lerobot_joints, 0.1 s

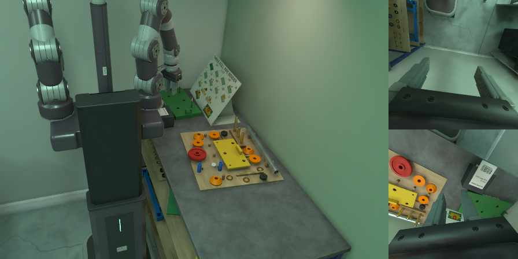R joints 44 -9 20 141 1 23 10, 213 -336 285, 5 -5 -100, 82 57 2, 32. L joints 4 3 15 109 0 53 -4, 386 209 366, 0 0 -100, 0 100 0, 94. Torso joints 904. Base. Camera -1170 86 1082, 75 -31 -58, -33 -94 8
{"right_j1.pos": 44.3, "right_j2.pos": -9.1, "right_j3.pos": 20.5, "right_j4.pos": 141.2, "right_j5.pos": 0.7, "right_j6.pos": 23.2, "right_j7.pos": 10.4, "right_grip.pos": 34, "left_j1.pos": 3.6, "left_j2.pos": 3.1, "left_j3.pos": 14.8, "left_j4.pos": 109.4, "left_j5.pos": 0.1, "left_j6.pos": 52.8, "left_j7.pos": -3.7, "left_grip.pos": 100, "t1.pos": 904.1, "forward.pos": 0.0, "left.pos": 0.0, "turn_left.pos": 0.0}

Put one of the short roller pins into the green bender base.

{"right_j1.pos": 54.9, "right_j2.pos": -5.0, "right_j3.pos": 23.0, "right_j4.pos": 138.4, "right_j5.pos": -1.7, "right_j6.pos": 18.1, "right_j7.pos": 11.9, "right_grip.pos": 34, "left_j1.pos": 3.5, "left_j2.pos": 3.0, "left_j3.pos": 14.8, "left_j4.pos": 109.4, "left_j5.pos": 0.0, "left_j6.pos": 52.8, "left_j7.pos": -3.5, "left_grip.pos": 100, "t1.pos": 904.1, "forward.pos": 0.0, "left.pos": 0.0, "turn_left.pos": 0.0}
